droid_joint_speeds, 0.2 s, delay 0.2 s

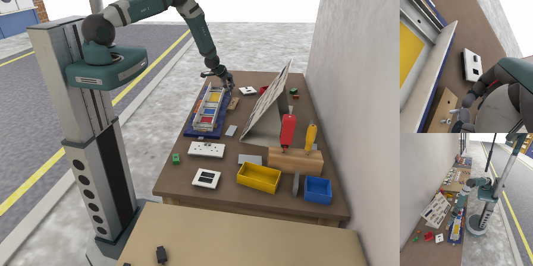R joints -54 68 88 -17 -31, 436 512 74, 33 -7 -94, 20 98 0, 0, tips 17 35 106, 19 54 108, 6 44 65. Torso joints 865. Base. Camera 728 -828 688, -28 79 -54, 95 32 -3

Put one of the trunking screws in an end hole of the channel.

[0.02, -0.47, 0.86, -0.38, 0.00, 1.00, 0.004, 0.005, -0.004, 0.000, 0.000, 0.000, 0.000, 0.005, 0.000, 0.000, 0.000, 0.000, 0.00]
